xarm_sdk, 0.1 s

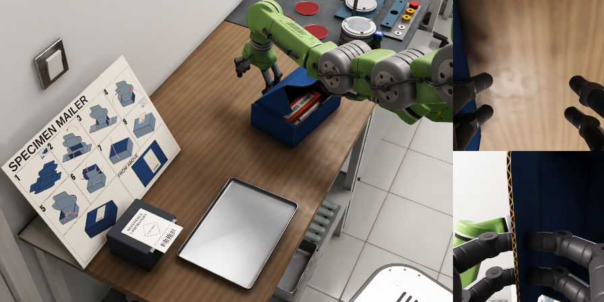R 494 -6 203, 100 3 -8, -8 0 -100, 0, tips 19 -10 130, 18 6 129, -18 6 129, -18 -10 131. L 691 8 65, 18 -15 -97, 98 6 17, 75, tips 18 48 147, 18 -43 147, -18 -46 147, -18 47 147. Base. Camera -123 1032 1129, 46 -51 -72, -74 -67 0
right.set_servo_cartesian([494.3, -6.4, 202.7, -94.7, 0.1, -88.5])
right.set_gripper_position(3)
right.move_thumb(18.6, -10.3, 130.5)
right.move_index(18.4, 6.2, 129.0)
right.move_middle(-18.4, 6.3, 129.1)
right.move_ring(-18.4, -9.9, 130.8)
left.set_servo_cartesian([691.3, 8.1, 65.1, 170.0, 9.1, 91.7])
left.set_gripper_position(507)
left.move_thumb(18.1, 47.8, 146.5)
left.move_index(18.4, -43.4, 147.3)
left.move_middle(-18.4, -45.6, 146.9)
left.move_ring(-18.4, 47.5, 146.6)
base.move(0.0, 0.0, 0.0)

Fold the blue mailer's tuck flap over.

right.set_servo_cartesian([501.3, -7.0, 183.9, -85.9, -0.1, -88.5])
right.set_gripper_position(1)
right.move_thumb(18.6, -2.3, 125.5)
right.move_index(18.4, -1.8, 125.0)
right.move_middle(-18.4, -3.1, 124.4)
right.move_ring(-18.4, 4.0, 123.8)
left.set_servo_cartesian([689.9, 8.5, 63.1, 169.9, 6.2, 91.7])
left.set_gripper_position(559)
left.move_thumb(18.1, 47.1, 146.3)
left.move_index(18.4, -51.4, 146.3)
left.move_middle(-18.4, -48.2, 146.7)
left.move_ring(-18.4, 47.8, 146.6)
base.move(-0.1, 0.2, 0.0)
